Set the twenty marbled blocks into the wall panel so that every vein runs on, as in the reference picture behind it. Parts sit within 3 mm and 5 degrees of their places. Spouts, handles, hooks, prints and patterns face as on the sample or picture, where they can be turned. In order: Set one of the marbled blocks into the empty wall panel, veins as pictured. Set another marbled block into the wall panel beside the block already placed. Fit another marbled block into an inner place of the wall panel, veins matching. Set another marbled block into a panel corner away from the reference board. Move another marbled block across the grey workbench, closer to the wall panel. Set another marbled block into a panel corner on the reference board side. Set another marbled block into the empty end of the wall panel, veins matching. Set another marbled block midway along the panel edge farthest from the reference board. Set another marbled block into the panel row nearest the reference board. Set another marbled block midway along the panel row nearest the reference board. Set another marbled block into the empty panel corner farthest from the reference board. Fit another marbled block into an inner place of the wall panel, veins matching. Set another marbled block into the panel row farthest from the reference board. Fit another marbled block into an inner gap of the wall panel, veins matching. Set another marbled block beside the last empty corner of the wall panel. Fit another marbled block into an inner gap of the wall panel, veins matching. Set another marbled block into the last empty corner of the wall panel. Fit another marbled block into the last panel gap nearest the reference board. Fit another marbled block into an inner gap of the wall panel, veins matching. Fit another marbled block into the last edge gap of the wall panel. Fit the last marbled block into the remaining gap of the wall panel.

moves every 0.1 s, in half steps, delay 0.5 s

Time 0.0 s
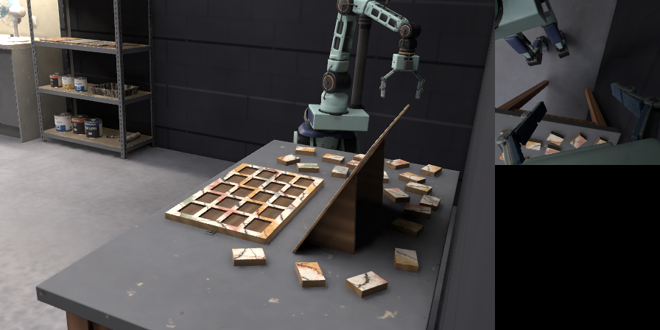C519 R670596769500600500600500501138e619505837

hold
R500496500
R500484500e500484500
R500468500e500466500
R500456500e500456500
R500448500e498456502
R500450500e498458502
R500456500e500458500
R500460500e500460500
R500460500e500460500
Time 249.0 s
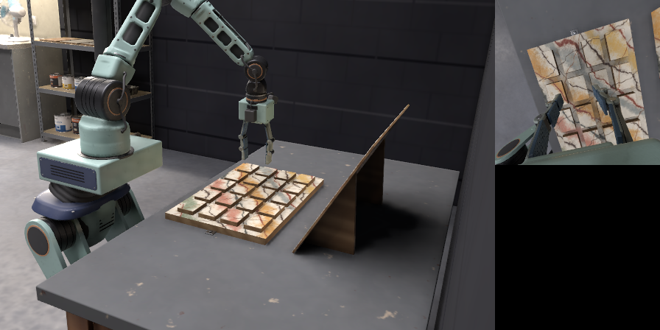C519 R512619621505599511590500456070e440495611

hold
hold
hold
hold
hold
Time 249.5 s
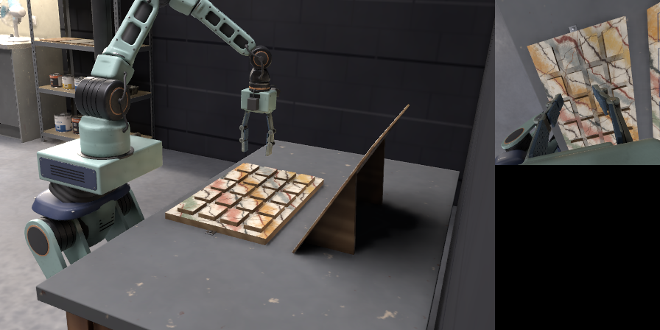C519 R512612621500600500590500456070e438496615

hold
hold
hold
hold
hold
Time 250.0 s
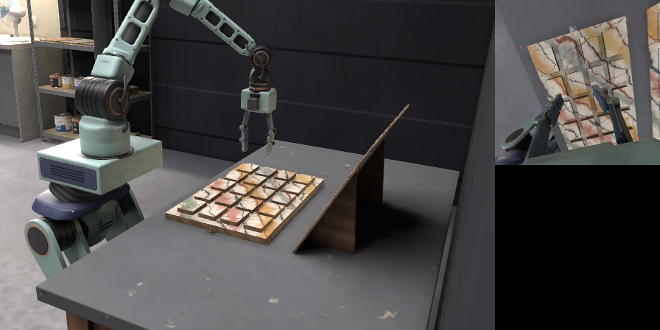C519 R512612621500600500590500456070e438496615

hold
hold
hold
hold
hold
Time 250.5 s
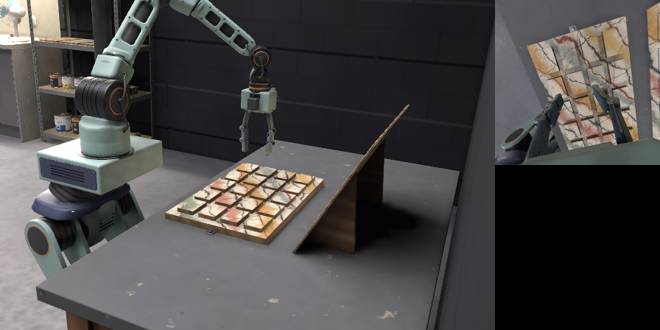C519 R512612621500600500590500456070e438496615

done
